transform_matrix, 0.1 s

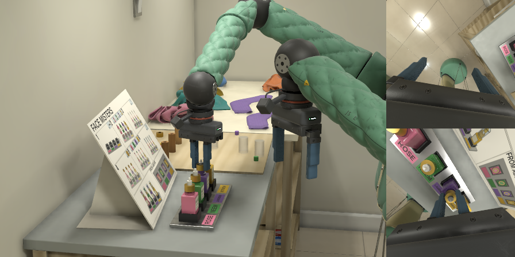R 649 153 104, 0 0 -100, 92 -38 0, 25. L 395 518 236, 0 0 -100, 57 -82 0, 110. Camera 371 1767 642, 18 -95 -26, -98 -18 -1
right matrix: 0.384 0.923 -0.001 0.649 0.923 -0.384 0.000 0.153 0.000 -0.001 -1.000 0.104; gripper: 0.025
left matrix: 0.824 0.567 0.001 0.395 0.567 -0.824 0.000 0.518 0.001 0.000 -1.000 0.236; gripper: 0.110

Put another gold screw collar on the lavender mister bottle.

right matrix: 0.778 0.628 -0.002 0.649 0.628 -0.778 0.000 0.152 -0.002 -0.001 -1.000 0.103; gripper: 0.000
left matrix: 0.824 0.566 0.001 0.395 0.566 -0.824 0.000 0.518 0.001 0.000 -1.000 0.236
